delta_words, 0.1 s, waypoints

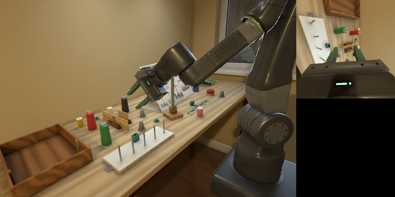R -63 206 593, -65 66 38, -47 -74 48, 51. Base. Camera 419, -2 33 94, 100 7 0

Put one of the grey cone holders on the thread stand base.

R right 1 up 2 away 10 tipnear 4 cw 4 B500500500
